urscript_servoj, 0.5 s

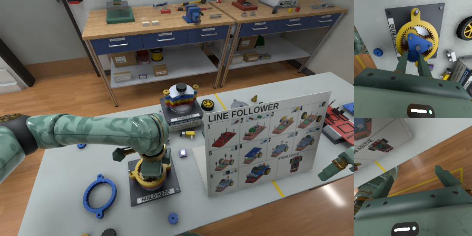R joints -6 52 26 115 164 164 111, 298 -496 115, -11 0 -99, 1 -100 0, 110. L joints 71 26 -88 123 104 -116 42, 330 63 92, 1 0 -100, 100 -4 1, 27. Torso joints 336. Base. Head 0 50. Camera 144 0 567, 64 0 -77, 0 -100 0
servoj([-0.1117, 0.9008, 0.4560, 2.0037, 2.8642, 2.8591, 1.9300]) # right
rq_move(0) # right
servoj([1.2411, 0.4552, -1.5300, 2.1452, 1.8101, -2.0279, 0.7310]) # left
rq_move(193) # left
set_torso([0.336])
set_base([0.000, 0.000, 0.0000])
set_head([0.0017, 0.8725])

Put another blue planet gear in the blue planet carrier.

servoj([1.2478, 0.4575, -1.5285, 2.1473, 1.8185, -2.0286, 0.7313]) # left
rq_move(158) # left
set_base([0.000, 0.000, -0.0005])
set_head([-0.0009, 0.8745])
